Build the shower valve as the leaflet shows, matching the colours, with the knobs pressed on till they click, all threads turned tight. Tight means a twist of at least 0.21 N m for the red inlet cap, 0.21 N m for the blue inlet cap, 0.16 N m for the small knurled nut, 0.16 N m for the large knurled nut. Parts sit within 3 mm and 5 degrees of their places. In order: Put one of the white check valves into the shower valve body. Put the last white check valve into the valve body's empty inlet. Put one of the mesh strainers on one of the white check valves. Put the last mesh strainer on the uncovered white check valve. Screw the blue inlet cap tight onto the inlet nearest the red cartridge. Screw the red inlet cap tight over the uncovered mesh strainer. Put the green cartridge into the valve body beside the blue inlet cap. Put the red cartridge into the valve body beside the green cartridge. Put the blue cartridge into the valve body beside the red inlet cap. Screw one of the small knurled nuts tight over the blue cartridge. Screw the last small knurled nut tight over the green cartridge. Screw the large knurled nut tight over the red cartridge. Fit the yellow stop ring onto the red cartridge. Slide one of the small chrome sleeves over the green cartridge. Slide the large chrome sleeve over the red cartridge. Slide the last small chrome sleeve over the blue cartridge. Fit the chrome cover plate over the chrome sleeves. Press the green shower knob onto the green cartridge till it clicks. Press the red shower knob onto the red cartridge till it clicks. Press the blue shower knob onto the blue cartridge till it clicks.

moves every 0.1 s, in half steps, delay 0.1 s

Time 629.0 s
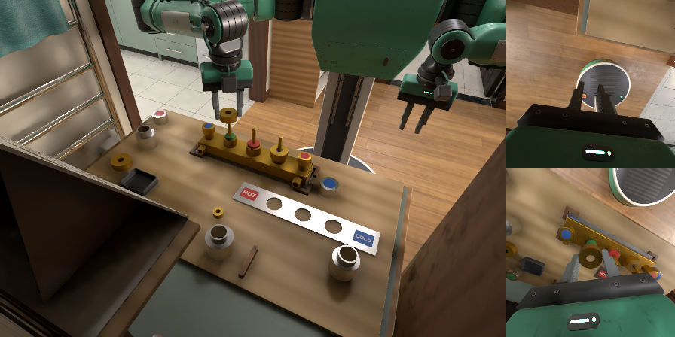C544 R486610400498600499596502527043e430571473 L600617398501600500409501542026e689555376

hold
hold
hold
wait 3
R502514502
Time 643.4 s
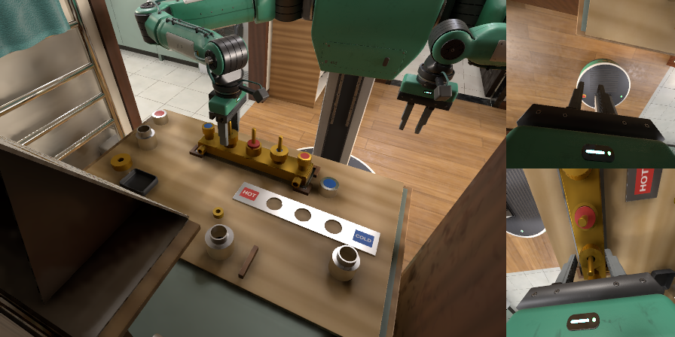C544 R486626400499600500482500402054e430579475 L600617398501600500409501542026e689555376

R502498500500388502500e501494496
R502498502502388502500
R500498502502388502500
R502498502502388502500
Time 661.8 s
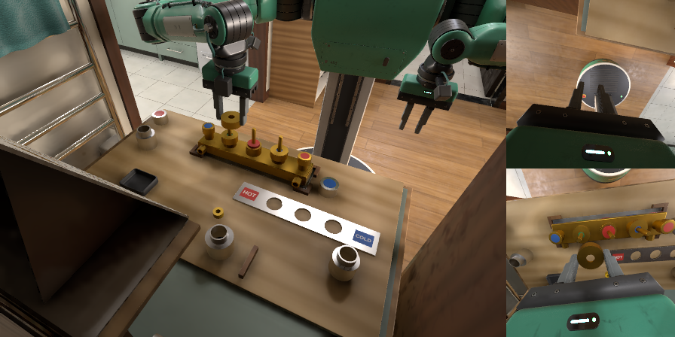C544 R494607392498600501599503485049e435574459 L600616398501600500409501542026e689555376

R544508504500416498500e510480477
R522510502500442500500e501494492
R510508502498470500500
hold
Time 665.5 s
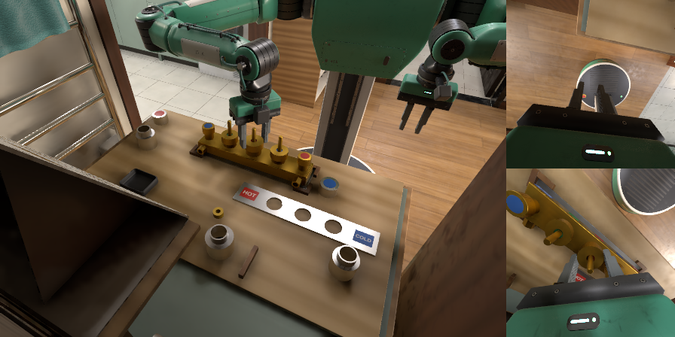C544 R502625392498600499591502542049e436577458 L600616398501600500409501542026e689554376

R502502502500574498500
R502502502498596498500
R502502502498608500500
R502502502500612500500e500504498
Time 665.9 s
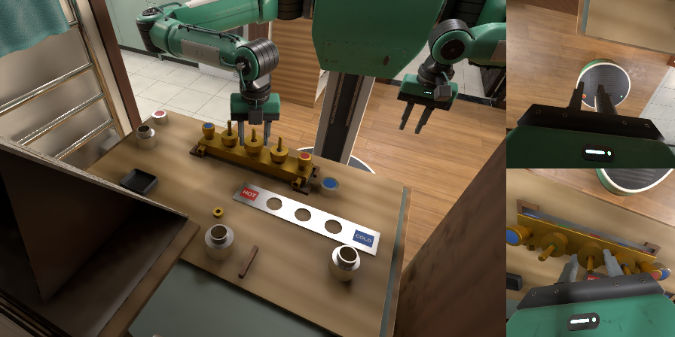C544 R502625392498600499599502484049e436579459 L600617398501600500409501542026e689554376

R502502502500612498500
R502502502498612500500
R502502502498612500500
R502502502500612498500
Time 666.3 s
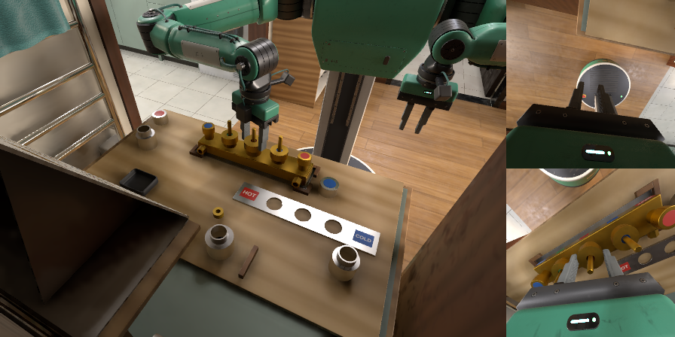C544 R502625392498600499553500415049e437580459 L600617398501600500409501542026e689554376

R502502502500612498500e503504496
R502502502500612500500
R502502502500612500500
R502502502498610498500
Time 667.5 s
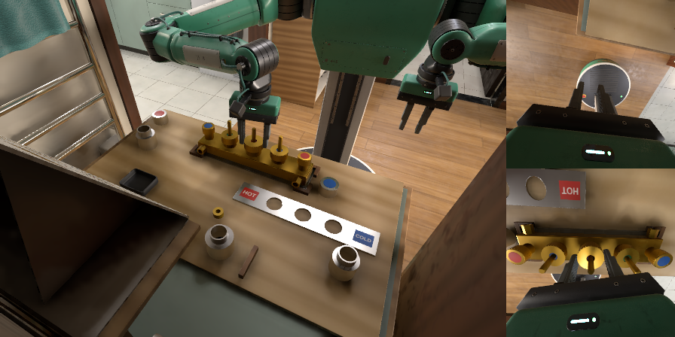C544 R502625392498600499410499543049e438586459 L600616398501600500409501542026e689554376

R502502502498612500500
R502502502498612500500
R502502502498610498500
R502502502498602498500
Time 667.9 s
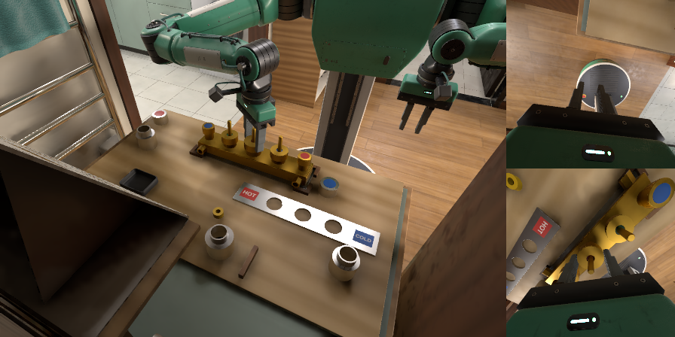C544 R502625392498600499473500596049e438587458 L600617398501600500409501542026e689554376

R502502502498588498500
R502502502500554500500
R502502502500518500500
hold
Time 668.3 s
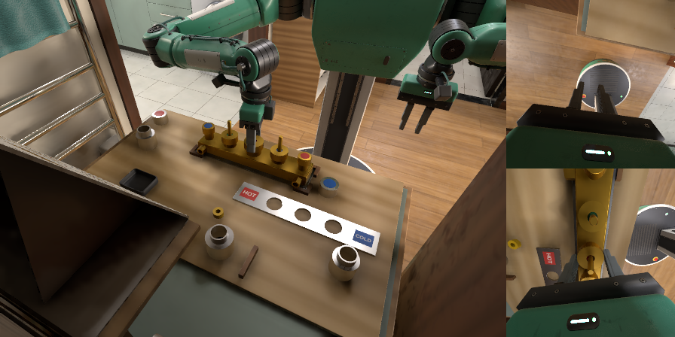C544 R502625392498600500525501597049e439589458 L600616398501600500409501542026e689554376

hold
R502498502
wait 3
R502500502500462500511
R502502502502424500500
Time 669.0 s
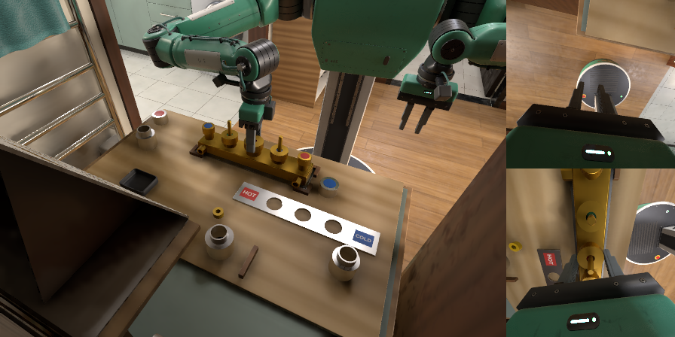C544 R502625392498600499513501599059e438589458 L600616398501600500409501542026e689554376

R500500502502404500500
R500498500500396500500
R502498502500392502500e496488501
R502500502502390502500
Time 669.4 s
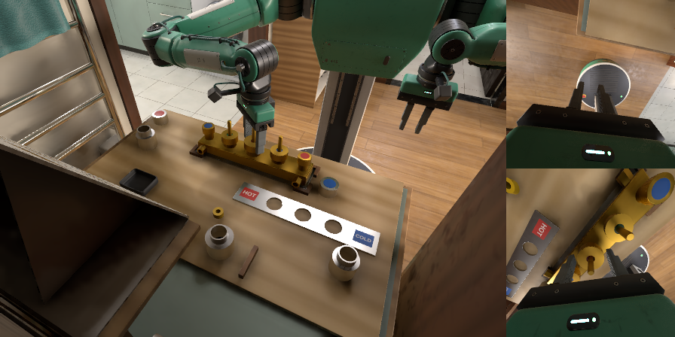C544 R502626393498600499439500579060e438587459 L600616398501600500409501542026e689554376

R500498500502392502500
R500498502502392500500
R502498502502392500500
R502498502502392502500e496488499
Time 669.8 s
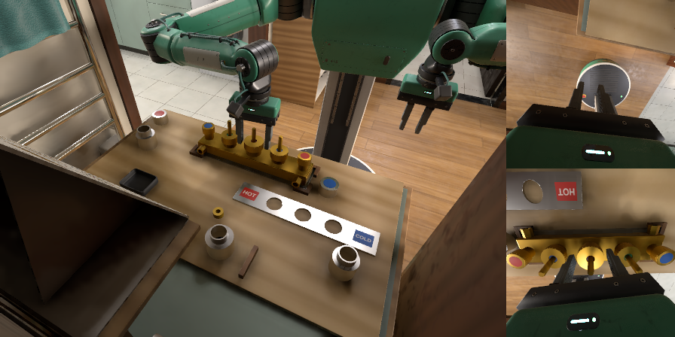C544 R502626392499600500400499508060e438586459 L600617398501600500409501542026e689554376

R502498502502390502500
R502498502502392502500
R500498500500392500500
R500498500500390500500
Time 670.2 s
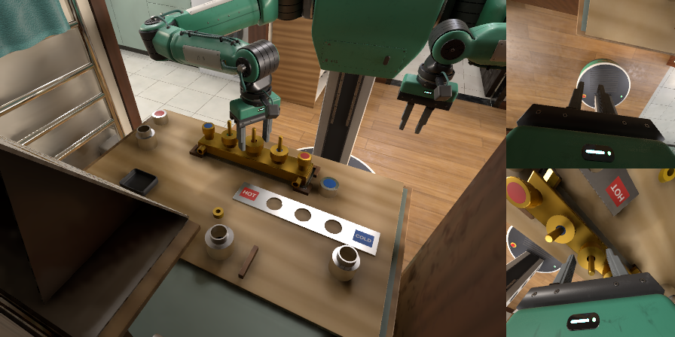C544 R502626392499600500428499431060e437583459 L600617398501600500409501542026e689554376

R500498502502390502500e498488498
R502498502502392502500
R502498502502392502500
R502498502502390500500
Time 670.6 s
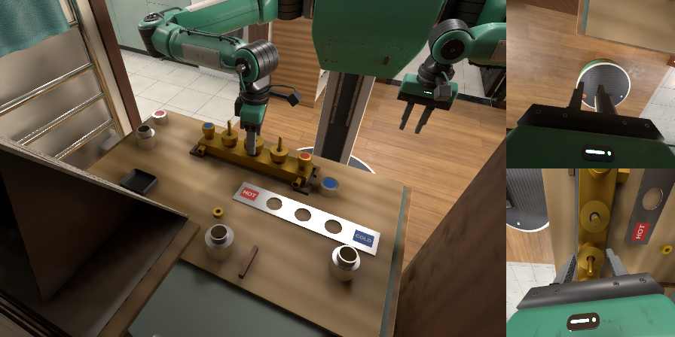C544 R502626392498600500503500400060e437582458 L600617398501600500409501542026e689554376

R502498502500390500500
R500498502500392500500e500490498
R502498502502392502500
R502498500500392502500
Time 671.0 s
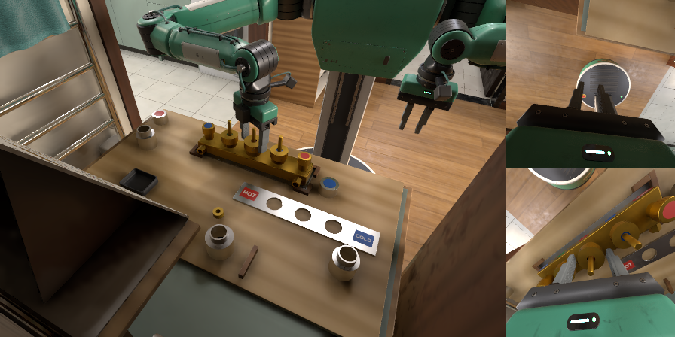C544 R502626393498600500577502436060e437580458 L600617398501600500409501542026e689554376

R502500500500392500500
R500498502502392500500
R500498502502400502500e501492496
R502498502500414502500
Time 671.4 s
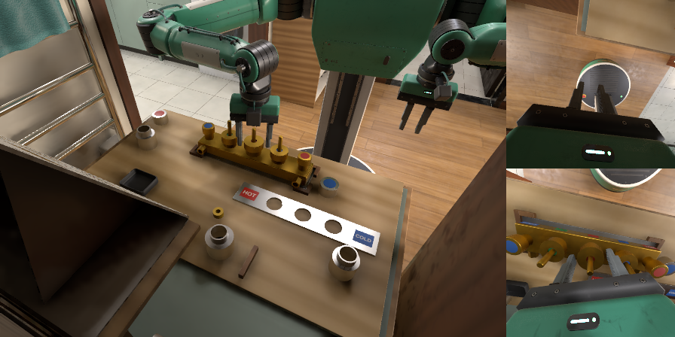C544 R502626392498600500599502512060e436579458 L600616398501600500409501542026e689554376

R502498502500450500500
R502498502500484500500
R500498502500498500500
hold
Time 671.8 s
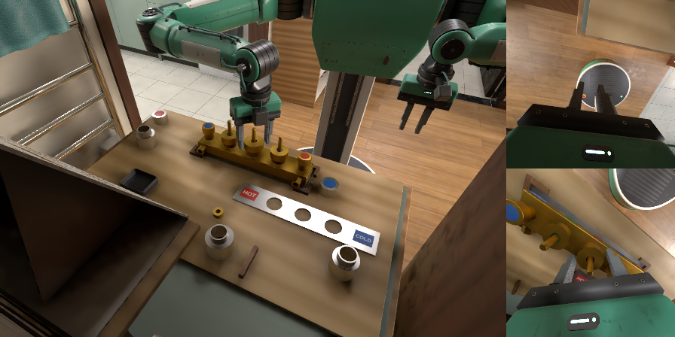C544 R502626393498600500594502534060e436578458 L600617398501600500409501542026e689554376

R502500500500502500483
R502500500500504500500
R502498502500514500500
R502498502498544500500
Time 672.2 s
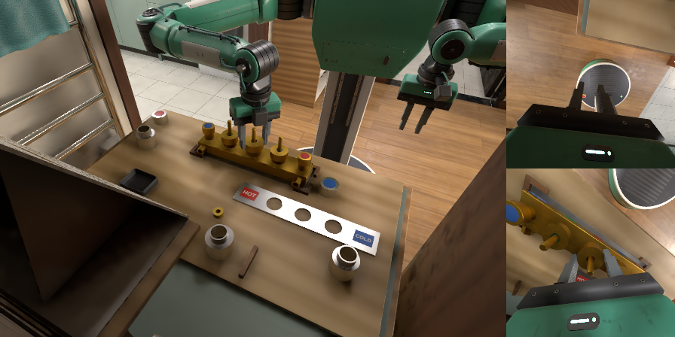C544 R502626392498600500596502529049e436579458 L600617398501600500409501542026e689554376

R502498502498574498500
R502498502498596498493e500502500
R502498502500606500504
R502498502500608500500
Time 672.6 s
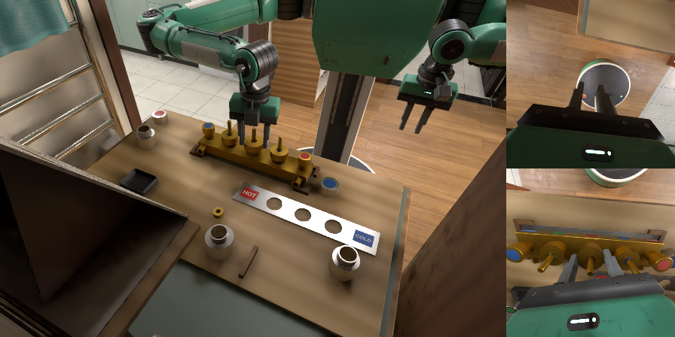C544 R502626392499600500592501462049e436579459 L600617398501600500409501542026e689554376

R502498502498608500500
R502498502498610500500
R502498502500610500500e503500494
R502498502500610500500
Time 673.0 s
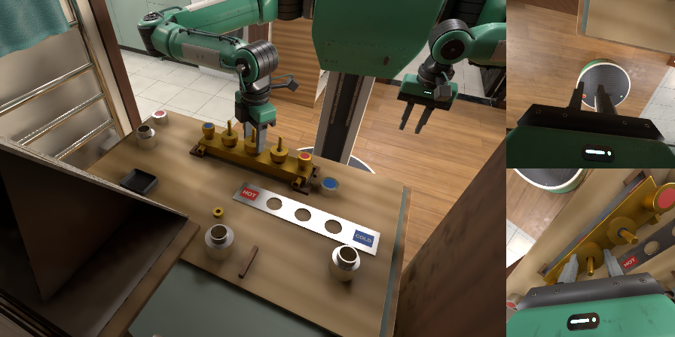C544 R502626392499600499533500406049e437581459 L600616398501600500409501542026e689554376

R502498502500610500500
R502498502500610500500
R502498502500610498500
R502498502498610498500
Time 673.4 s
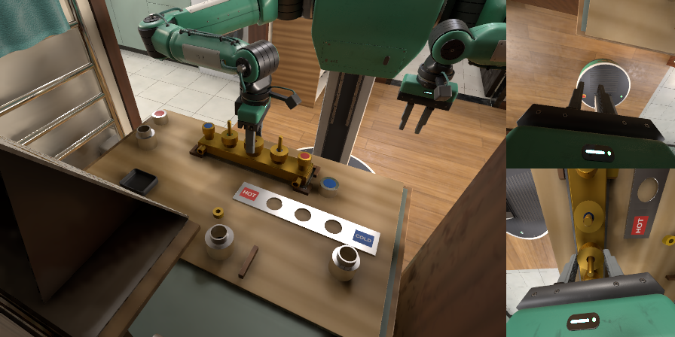C544 R502626392498600500451499413049e437583459 L600617398501600500409501542026e689554376

R502498502498610500500
R502498502498610500500e503504496
R502498502498610500500
R502498502498610500500
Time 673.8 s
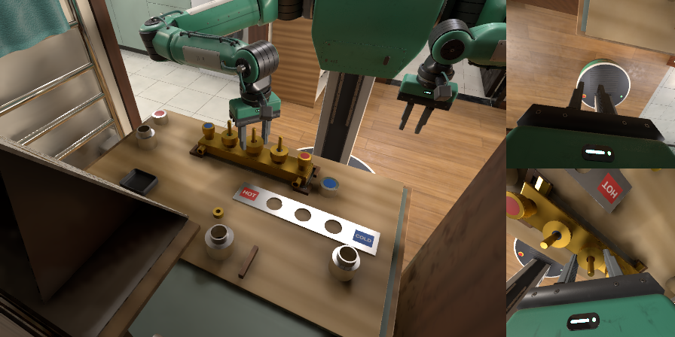C544 R502626392498600500402498479049e437584458 L600617398501600500409501542026e689554376

R502498502498610500500
R502498502498608500500
R502498502498610500500e500504500
R502498502498610500500
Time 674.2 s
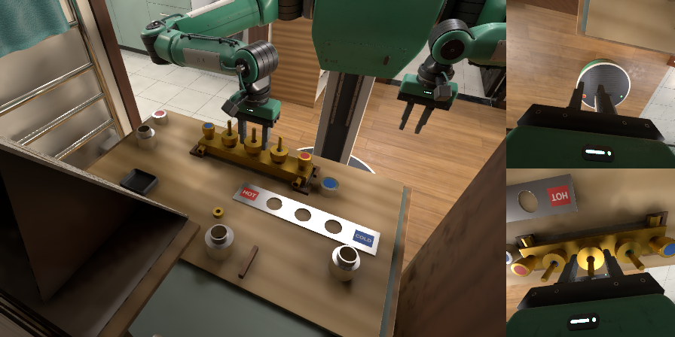C544 R502626392499600499420499560049e438586459 L600617398501600500409501542026e689554376

R502498502498608500500
R502498502500610500500
R502498502500608500500
R502498502500602500500
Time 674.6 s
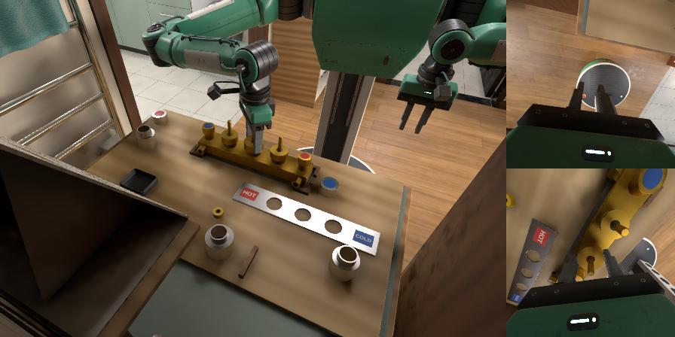C544 R502626392498600499491500600049e438589459 L600617398501600500409501542026e689554376

R502498502500588500500e503504496
R502498502500552500500
R502498502500516500500
hold
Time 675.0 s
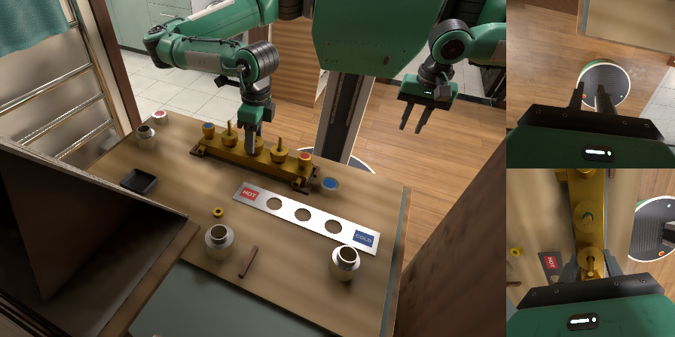C544 R502626392498600500532501595049e439589458 L600617398501600500409501542026e689554376

hold
R502498502500460500511
R502498502502420500500
R500498502502402502500
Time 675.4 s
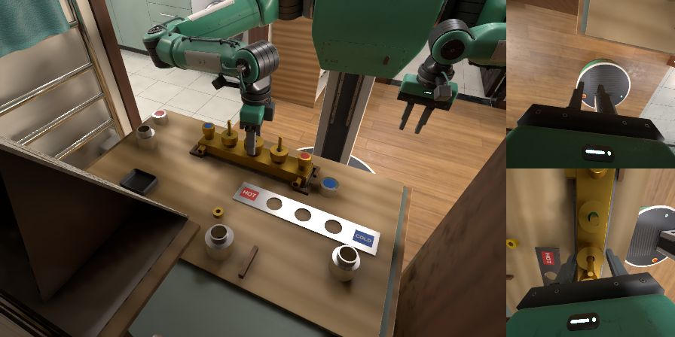C544 R502626393498600500502500600060e438589458 L600617398501600500409501542026e689554376

R500498502502394502500
R502498502502390500500e496488499
R502498502502388500500
R500498500500388500500
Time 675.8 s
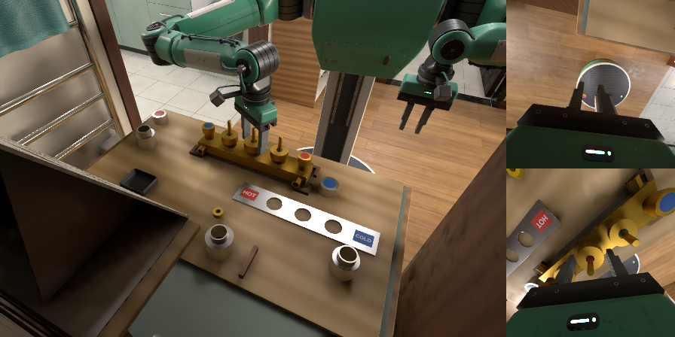C544 R502626393498600500427499568060e438586459 L600617398501600500409501542026e689554376

R502498500502388500500
R500498502502388502500e498488498
R500498502502388502500
R502498502502388502500
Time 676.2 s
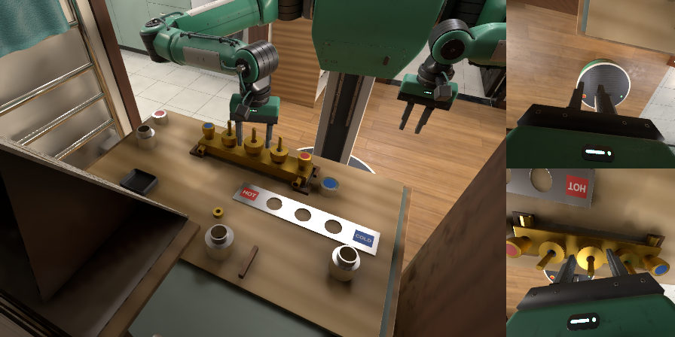C544 R502626392498600500401498489060e437584459 L600616398501600500409501542026e689554376

R502498502502388500500
R502498502500388500500e498490502
R500498500500388502500
R500498502502388502500
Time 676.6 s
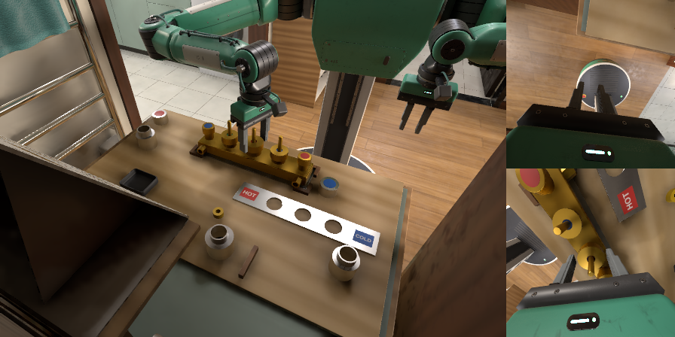C544 R502626392498600499444499417060e437583459 L600616398501600500409501542026e689554376

R502498502502388502500
R502498502500388500500
R502498502502388500500e498488498
R502498502502388502500
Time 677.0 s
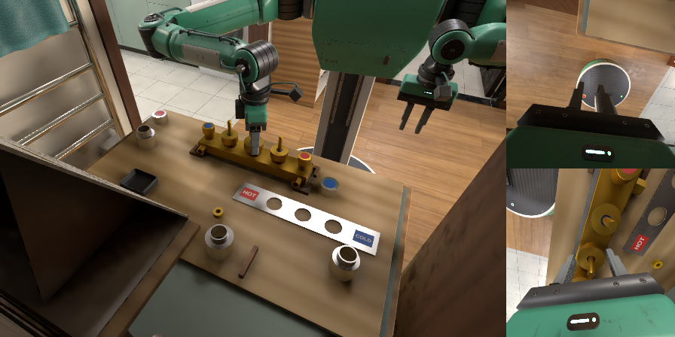C544 R502626393499600500527500404060e437581459 L600617398501600500409501542026e689554376

R502498500500388502500
R502500500500388500500
R500498502502388500500
R500498502502388502500e501490496
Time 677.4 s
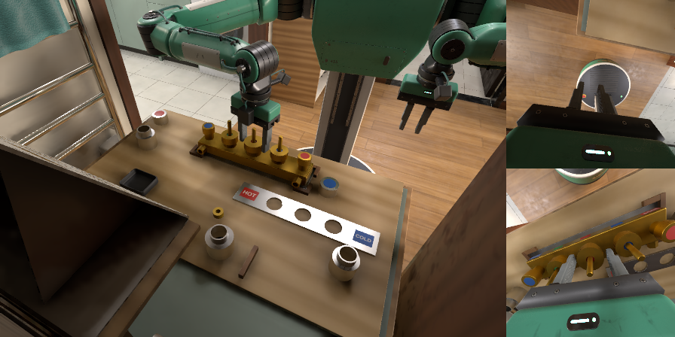C544 R502626392499600500591501458060e437580459 L600616398501600500409501542026e689554376

R502498502500390502500
R502498502500398500500
R502498502502412500500
R500498500500448500500
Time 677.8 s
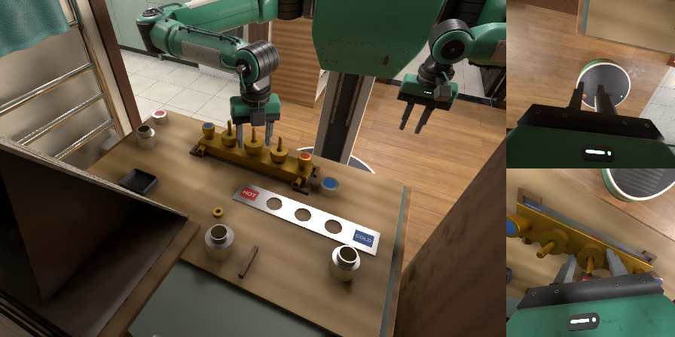C544 R502626393498600500594502534060e436579458 L600617398501600500409501542026e689554376

R500498500500482500500
R502498502
hold
hold
hold
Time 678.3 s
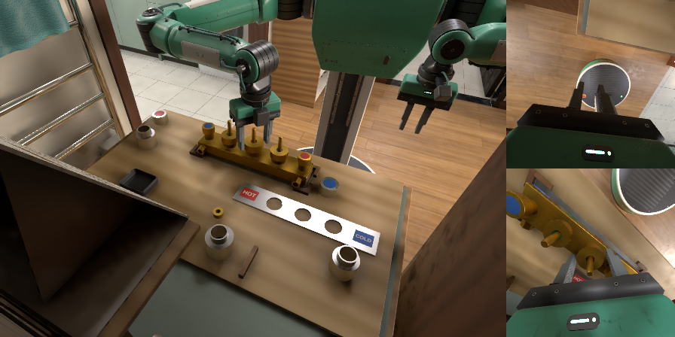C544 R502626392498600500591501541060e436579458 L600617398501600500409501542026e689554376

R500498502500506500483
R500498502500516500500
R502500502498544500500
R502500502498576500500e503500496
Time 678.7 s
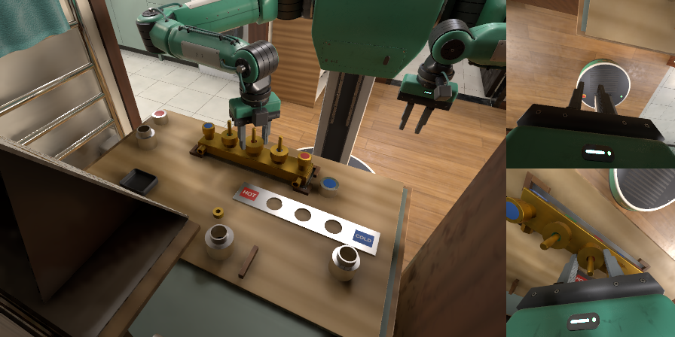C544 R502626392498600500597502525050e436579459 L600617398501600500409501542026e689554376

R502500502500596500492
R502500502500606500500
R502500502498610500500
R502500502498612500500
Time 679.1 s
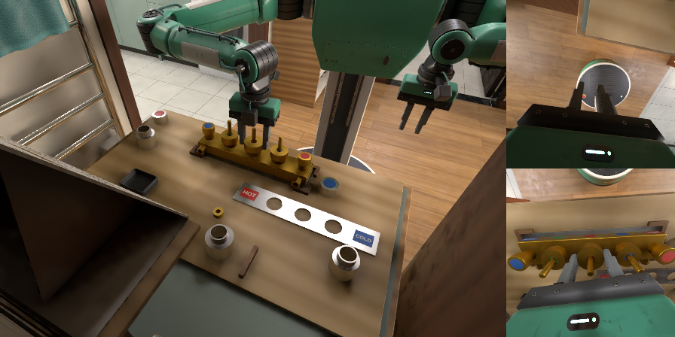C544 R502626392499600499586501448050e436580459 L600617398501600500409501542026e689554376

R502500502500610500500e500504498
R502498502500610500500
R502498502500612500500
R500498502500612500500
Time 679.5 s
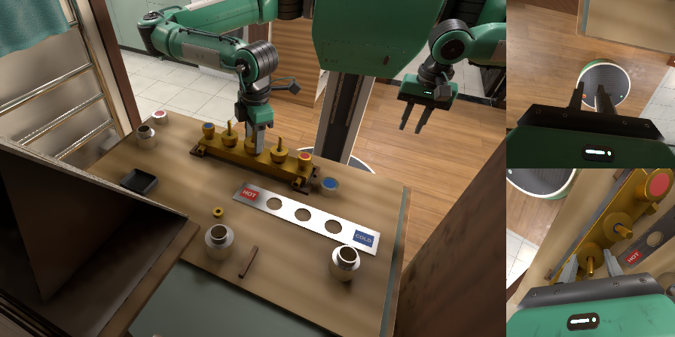C544 R502626392499600499517499402050e437581459 L600617398501600500409501542026e689554376

R500498502500612500500
R500498502500610498500e503504496
R502498502500612498500
R502498502500612500500
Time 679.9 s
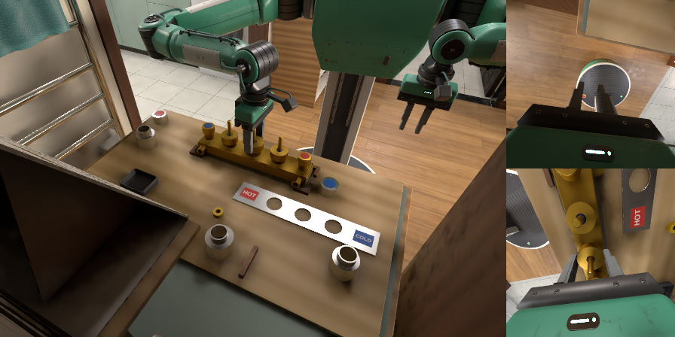C544 R502626392498600499437499423050e437583459 L600617398501600500409501542026e689554376

R502498502498610500500
R502498502498610500500
R501498504498612500500e502506498
R501498504498612500500
